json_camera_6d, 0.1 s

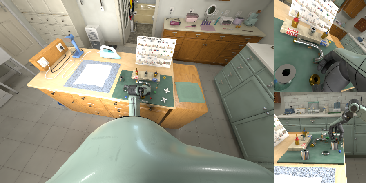R 51 33 828, 0 56 83, 69 -60 40, 44, tips 19 25 149, 31 87 150, 8 88 150, -14 49 80. Camera 762, 0 -56 -83
{"arm": {"position": [0.051, 0.033, 0.828], "rotation": [-0.721, -0.576, 0.385, 0.693, -0.600, 0.400], "gripper": 0.044, "thumb": [0.019, 0.025, 0.149], "index": [0.031, 0.087, 0.150], "middle": [0.008, 0.088, 0.150], "ring": [-0.014, 0.049, 0.080]}}

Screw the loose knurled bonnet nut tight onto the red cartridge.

{"arm": {"position": [0.051, 0.034, 0.829], "rotation": [-0.725, -0.573, 0.382, 0.689, -0.603, 0.402], "gripper": 0.044, "thumb": [0.020, 0.025, 0.149], "index": [0.031, 0.088, 0.150], "middle": [0.008, 0.088, 0.150], "ring": [-0.014, 0.049, 0.080]}}
